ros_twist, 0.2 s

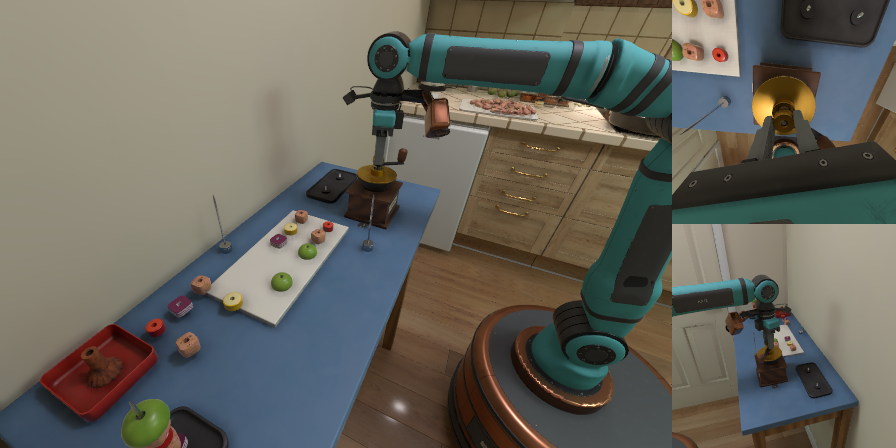R 700 0 169, 0 0 -100, 21 -98 0, 29. Camera 572 711 475, 25 -77 -59, -94 -33 3

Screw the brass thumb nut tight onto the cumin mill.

twist: {linear: {x: 0.000, y: 0.000, z: 0.000}, angular: {x: 0.00, y: 0.00, z: 0.00}}
gripper: {position: 0.042}
